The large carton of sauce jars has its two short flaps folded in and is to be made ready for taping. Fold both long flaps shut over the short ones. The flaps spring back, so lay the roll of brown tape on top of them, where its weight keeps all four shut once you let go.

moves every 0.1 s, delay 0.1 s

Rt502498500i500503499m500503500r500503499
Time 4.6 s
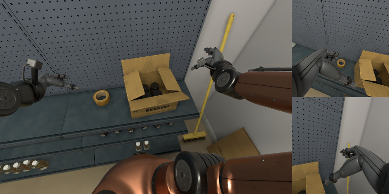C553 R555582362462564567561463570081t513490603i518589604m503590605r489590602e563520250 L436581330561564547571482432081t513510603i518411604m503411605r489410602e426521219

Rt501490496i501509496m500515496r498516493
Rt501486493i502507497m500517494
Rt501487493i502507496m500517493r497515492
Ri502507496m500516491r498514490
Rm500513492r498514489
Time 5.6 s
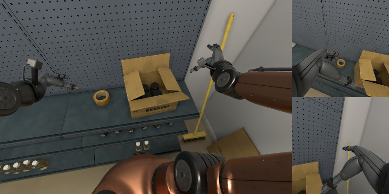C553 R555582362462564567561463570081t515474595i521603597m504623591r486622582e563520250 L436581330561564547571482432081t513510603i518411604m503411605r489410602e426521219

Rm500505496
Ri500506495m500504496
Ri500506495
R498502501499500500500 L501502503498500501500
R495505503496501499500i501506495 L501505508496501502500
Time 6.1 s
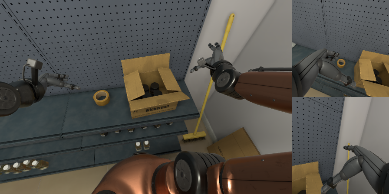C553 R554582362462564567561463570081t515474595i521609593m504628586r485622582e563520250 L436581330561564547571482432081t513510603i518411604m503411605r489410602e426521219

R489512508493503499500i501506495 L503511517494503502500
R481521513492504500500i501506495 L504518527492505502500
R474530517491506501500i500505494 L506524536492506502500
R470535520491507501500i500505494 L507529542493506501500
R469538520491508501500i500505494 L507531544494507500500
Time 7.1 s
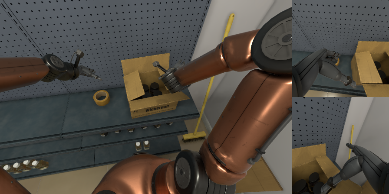C553 R527615378472577557577483561081t515474595i522620582m504629585r486622582e558527297 L443608367568570521555469422081t513510603i518411604m503411605r489410602e423531267

R468539518502507506500 L507532542510507492500
R469539517503507506500 L507532541513507491500
R472534515503507506500i500500499 L506531540514506491500
R477527512502505505500 L506529538515506491500
R486518508501503503500 L508527537516506491500
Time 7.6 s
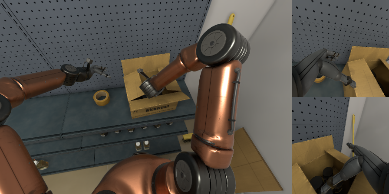C553 R511635388472572564587490549081t515474595i523621581m504629585r486622582e548546324 L448626390581554523539479411081t513510603i518411604m503411605r489410602e408561286

R493509504501502502500i500502497 L509527535517505492500
R498503501 L510526531515503493500
L511522526512501494500
L511517519508501496500
L508511512504500498500
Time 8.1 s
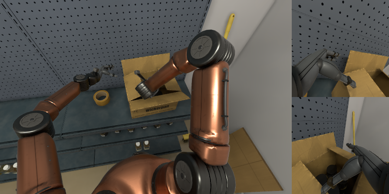C553 R508639390472571565588491547081t515474595i522620582m504629585r486622582e544552329 L453639408589535529531498405081t513510603i518411604m503411605r489410602e408602296

L505505506
hold
hold
hold
hold
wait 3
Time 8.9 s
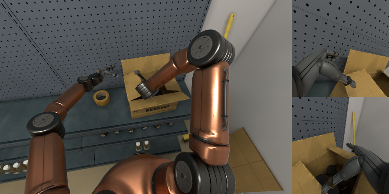C553 R508639390472571565588491547081t515474595i522620582m504629585r486622582e544552329 L454641410589534530532500405081t513510603i518411604m503411605r489410602e413608299

R499504501 L503502502500499500500
R499511503 L507506506500498500500
R499520506 L512511511500497501500
R499527507 L516513514500496501500
R499529506 L522513514500496500500
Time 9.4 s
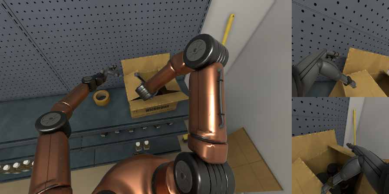C553 R507645392472571565588491547081t515474595i522620582m504629585r486622582e543556332 L458644414588534533535500406081t513510603i518411604m503411605r489410602e417610301

R499528504e497525512 L526509511500497500500
R499524502e499521509 L526502505
R500518501t502501501r499500501 L523495499500500501500
R500511500t504500500r498499501 L517488490500502502500
L511483482500504503500
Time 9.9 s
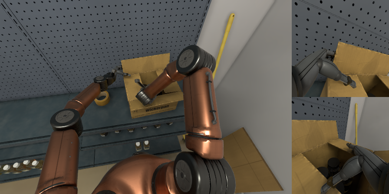C553 R507658394472571565588491547081t516474596i522621582m504629585r486622582e540568337 L470646417587535536538500407081t513510603i517410604m503411605r489410602e426613304

R500501500500499500500t504500500r497499501 L510483479500504503500
Rr498499500 L506488482500503503500
Rt497500500r500499500 L501494495500501501500i501501500
Rt495499500r501500499 L498498509500499499500
Rr502501499 L497500513500498498500
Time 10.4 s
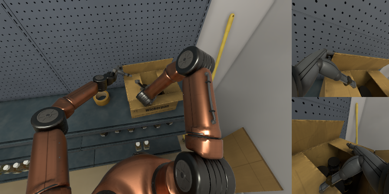C553 R507659394472571565588491548081t519475596i522621581m504629585r484620582e540569338 L473640411587538532534501406081t513510603i518412604m503411605r489410602e417605302

Rt494500500 L498499510i500499500
R501499499t493501499 L501497498500500500500
Rt493501499 L503496485500502502500
L503496476500504504500
Rt504500500 L505497471500505505500
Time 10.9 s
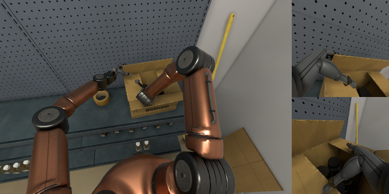C553 R507658394472571565588492548081t511476596i522621581m504629585r486622581e540569338 L474639409587539531533501406081t513510603i518411604m503411605r489410602e418604302

R500499499t504499500 L506501470500506506500
R501497498t504498500 L506506471500506506500
R504491496t502498500 L506512474500504504500
R508484493t500498499 L505517477500502502500
R515477488500499500500 L504519482
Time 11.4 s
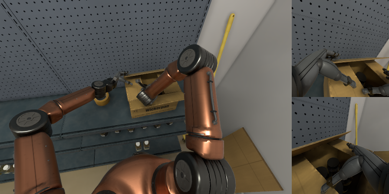C553 R508656393472571565588491548081t515476597i522621581m504629585r486622581e541567337 L476643394585547524525504403081t513510603i518411604m503411605r489409602e407600296

R522473485500498501500t499498499i500501499 L504518486500501500500r500502501
R532476482501494502500 L502511490
R540481480501491503500 L499501494r500503501
R545485479501489504500 L494488496500500501500
R547487478501487504500i500499500 L487480496501500503500r500501500
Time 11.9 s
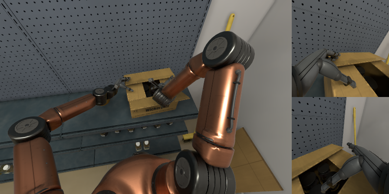C553 R524644384463569562582493557081t515477598i522622580m504629585r486622581e554552327 L477649388585547523524505403081t513510603i518411604m503411605r490410603e403606292

R548488477502487504500 L480487496501499507500
R548488477502487504500i500499501 L475499497501499511500r500499500
R546489477502486504500 L472510497502499515500
R545490476502486504500 L470518497503499517500r500499500
R543493473502485504500 L469521497503499518500
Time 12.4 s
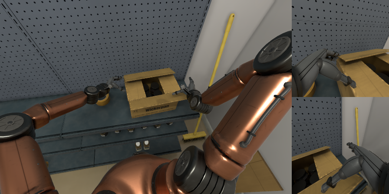C553 R550637371443563553566497575081t515477598i522621581m504629585r486622581e575542307 L464648387574562527524513404081t513510603i518411604m503411605r490410603e399594290

R541497469502484504500 L469521497503499518500
R539500466502483505500 L470521497503499518500
R537501466502482505500 L470522497503498518500
R532505468502482505500 L470521497503498518500
R526510471501483505500 L470521497503499518500
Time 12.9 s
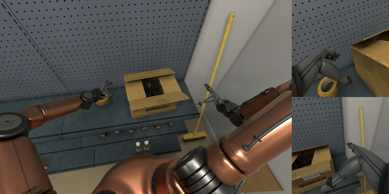C553 R571636353425556535541497591081t515477598i522621581m504629585r486622581e587541293 L446661386548581533520527406081t513510603i518411604m503411605r490410603e398591289

R514520477501485505500 L470522497503499517500
R502530484501487505500e524534506 L471522497502498517500
R493535490501488504500 L471522497502498518500
R487534493502489503500 L471522497503499518500e501510502
R479526495502493502500 L472522497503499517500e500513501
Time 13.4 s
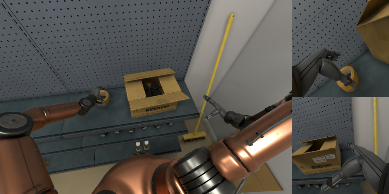C553 R574650343414548515516498599081t515476597i522621581m504629585r486622581e599557294 L428673385518590539511537408081t513510603i518411604m503411605r490410603e399592289

R471516496501496501500 L474520497502498515500
R466508496500498500500 L481513498502499511500
R463505497 L489508498501500506500
R462503497 L495503499501499503500
R462502497
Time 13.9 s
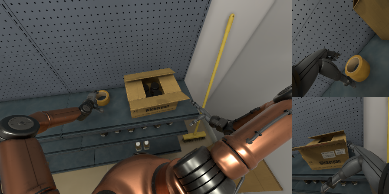C553 R557658341412547511510497599081t515476597i522621581m504629585r486622581e601566298 L417682384498591542505542410081t513510603i518411604m503411605r490410603e399597290

R462502498 L501500500500500500500
R463502498
R469502498
R476501498 L500499499
R487501498
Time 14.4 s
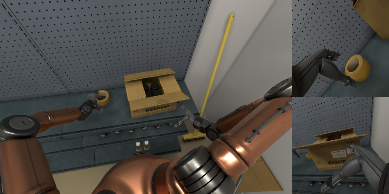C553 R538659340412547511510497599081t515476597i522621581m504629585r486622581e599569303 L417682384498590543505543410081t513510603i518411604m503411605r490410603e400597290

R495500499
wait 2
R500500500
hold
R500499500 L500500500t500495501i500505501m500506500r500506500
R500495502 L500502501t500489501i500512501m500512500r500512500
R499490506500499499500 L500504502t500486501i500513501m500512500
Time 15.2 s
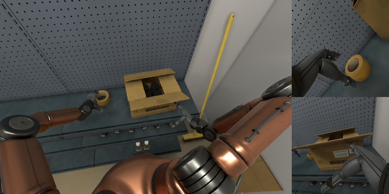C553 R536659340412547511510497599081t515476597i522621581m504629585r486622581e599570305 L417682384498590543505543410081t513509604i518412605m503412605r490411603e399597290

R499482511 L500507503t500487500i500511500m500512500r500510499
R498476516500499499500 L500509504t500497500i500501500m500501500
R497475520500499498500 L499510505t500484500i499509500m500506500r500507500
R496477523500499498500 L499512505t500494500i500502500m500501500r500505500
R495482524500499498500 L499512505t501480497i500511499m500507499
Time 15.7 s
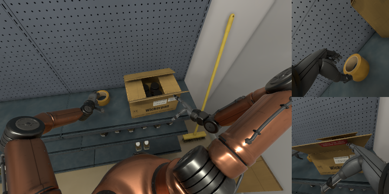C553 R535650346413549509508497600081t515476597i522621581m504629585r486622581e593559304 L417686386498591542505543410056t513494605i518426606m503425605r490426602e401602291

R496487521500500498500 L500512505t500504500i500501500m500503500
R499493508 L500511505
R501498494m500499502 L499511505i500497500
R503500489500500501500m500500501 L500512505t500504500
R502501491 L500512505
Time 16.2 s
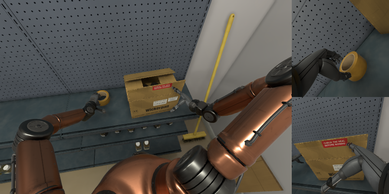C553 R533644353414551508508497600081t515476597i522621581m504629586r486622581e589553304 L417693389498591542505543410047t513490605i518431606m503430605r490429602e404610292

R499500504m500500499 L499513504
R496499517500499499500m500500499 L499514503
R495501526500499498500e496504508 L500514503
R494505530500499497500e497508511 L500514503
R494510529500498497500m500501500 L500514503
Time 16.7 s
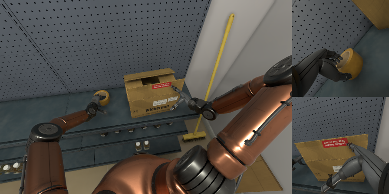C553 R532644358415552507507497600081t515476597i522621581m504628586r486622581e588554306 L416700391498590542505543410048t513491605i518431605m503430605r490429602e408618293

R495515526500498497500m499500501 L500513503
R496518521500499497500 L500510502
R497519516500499497500m500499500r499500500 L500507501
R499516510500499498500m500500499r498499502
R500511506r498497504
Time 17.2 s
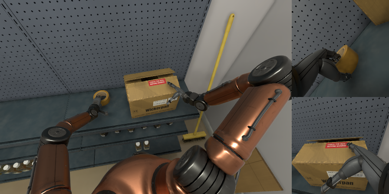C553 R530652371417556505504497600081t515475597i522621581m503628587r486621582e587562314 L416706393498590543505543410048t513491605i518431605m503430605r490429602e412626292

R500505503500500499500r498497504
Rr498499501
Rr498502497
Rr498505494
Rr499507492
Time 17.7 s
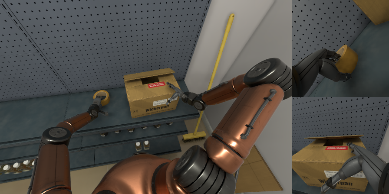C553 R530655373418558505503497600081t515475597i522621581m503628586r485619585e587565316 L416707393498590543505543410048t513491605i518431605m503430605r490429602e412626292

Rr500506491
Rr501500499
hold
hold
R503488500r500504495 Lt500495500i500505500m500505500r500505500
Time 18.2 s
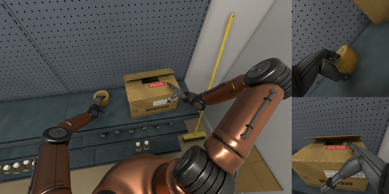C553 R530655373418557504503497600081t515475597i522621581m503628586r485623580e587565316 L416707393498590543505543410048t513491605i518431605m503430605r490429602e412626292

R507476501
R516470502r500504495 Lt500495500i500505500m500505500r500505500
R525469503r500499500 Lt500496500i500505500m500505500r500505500
R535475505r500498503 Lt500496500i500505500m500505500r500505500
R542483505r500496505 Lt500496500i500505500m500505500r500505500
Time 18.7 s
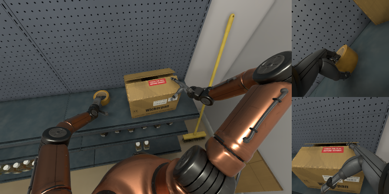C553 R537644374418557504503497600081t515475597i522621581m503628586r485626577e586555310 L416707393498590543505543410037t513486605i518436605m503436605r490435602e412626292

R545487505 Lt500496500i500505500m500505500r500499500
R544487504 Lt500495500i500505500m500505500
R539488504 Lt500495500i500501500m500505500
R532490503 Lt500495500i500499500m500505500
R519495502 Lt500495500m500505500
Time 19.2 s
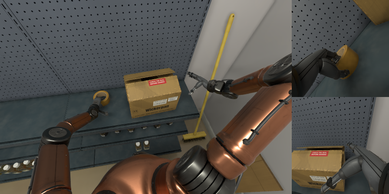C553 R560636376418557504503497600081t515475597i522621581m503628586r485622582e587552305 L416706393498590543505543410024t513479605i518443605m504444605r490436602e412626292

R507498501 Lt500495500m500505500
Lt500495500m500500499
Lt501488496i500508498m500504498r500501500
Lt502476490i499515496m500508496r500503500
Lt504468483i499520493m500513494r500505499
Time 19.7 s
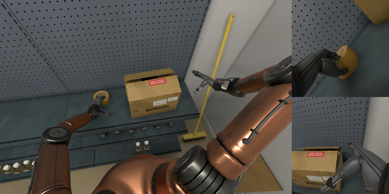C553 R565634377418557504503497600081t515475597i522621581m503628586r485622582e588552305 L416707393498591542505543410017t513474605i518443605m503445606r490436602e412626292

Lt503470485r500505499
Lt502477490i500515496m501511496
Lt501481492i501513496r500502500
Lt501480492
Lt501479491
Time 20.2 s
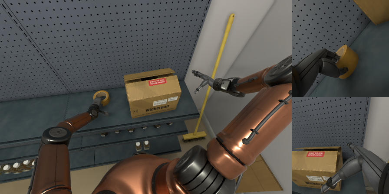C553 R565634377418557504503497600081t515475597i522621581m503628586r485622582e588552305 L416707393498591542505542410015t514473604i517444605m504447605r490441601e412626292

hold
hold
L500496499
L500491499
L501482499500501500500
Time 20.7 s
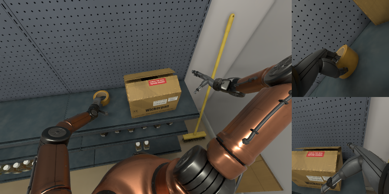C553 R565634377418557504503497600081t515475597i522621581m503628586r485622582e588552305 L416706393498591542505542410015t514473604i518444605m504447605r490441602e412625292

L504474498500502500500
L508464496500504500500t501475489i499514496r500503500
L511457493500505500500t502472487i499516495m500511495
L513452491500506500500t502469485i499517494m500512495r500504499e483454495
L515451490500507500500r500504499
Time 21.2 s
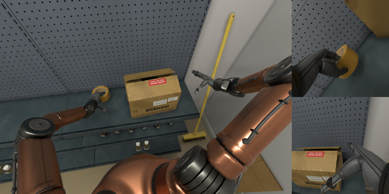C553 R565634377418557504503497600081t515475597i522621581m503628586r485622582e588552305 L420688390501591542499542409014t514473604i517445605m504447605r490442602e405608293

L515451491500507500500
L516450491499508500500
L515450491499508500500
L516450491500507500500
L516450490500507500500
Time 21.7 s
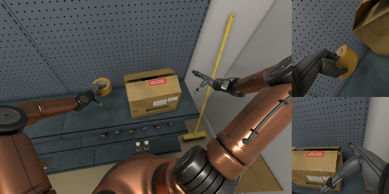C553 R565634377418557504503497600081t515475597i522621581m503628586r485622582e588552305 L429661385506591540486541410014t514473604i517445605m503447605r490443601e400582289

L516451490500508500500
L518453492500508500500
L521457494499507500500
L528466497499507500500
L536476500500507500500
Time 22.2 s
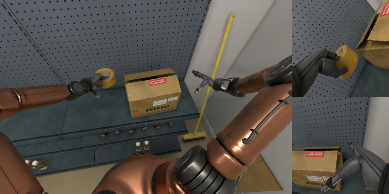C553 R565634377418557504503497600081t515475597i522621581m503628586r485622582e588552305 L440636380511592538474539412014t514473604i517445605m503448605r490443601e403562283

L544485503500508500500
L549491506500508500500
L552494508500507500500
L553495508500507500500
L553494507500507500500
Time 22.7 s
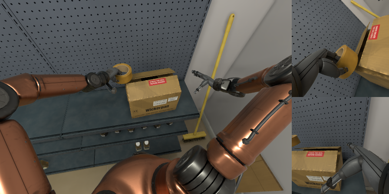C553 R565634377418557504503497600081t515475597i522621581m503628586r485622582e588552305 L466630382516592535461539416014t514473604i517445605m503448605r490443601e415555289

L551494507500507500500
L549496507500507500500
L546499507500506500500t501470485r500503499
L541502507500504500500
L535505506500502500500
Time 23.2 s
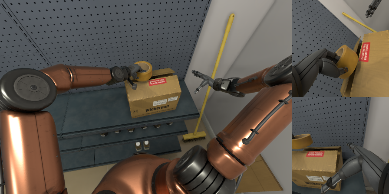C553 R565634377418557504503497600081t515475597i522621581m503628586r485622582e588552305 L493629386520593532451538422014t514473604i517445605m503447605r490443601e432556297

L526506505
L518505503
L509503502
L504501501
L501499500
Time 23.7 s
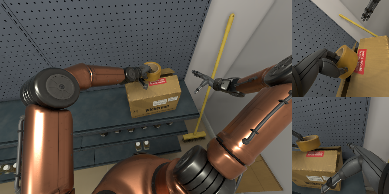C553 R565634377418557504503497600081t515475597i522621581m503628586r485622582e588552305 L504632388520593531450537422014t513473604i517445605m503448605r490443601e443559302

hold
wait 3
L499498499t500470485
hold
hold
hold
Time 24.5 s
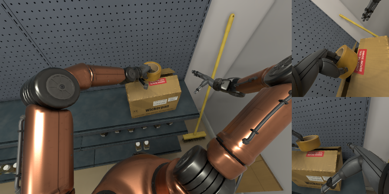C553 R565634377418557504503497600081t515475597i522621581m503628586r485622582e588552305 L504631388520593531450538422014t513473604i517445605m503447605r490443601e444559301

L500504500
L500509499
L500515498
L500520498
L500524498
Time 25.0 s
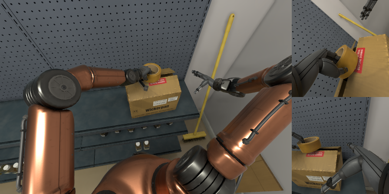C553 R565634377418557504503497600081t515475597i522621581m503628586r485622582e588552305 L504636388520593532450538422014t513473604i517445605m503447605r490443601e443561303

L501524498
L501523498
L500520499
L500514499
L500509499
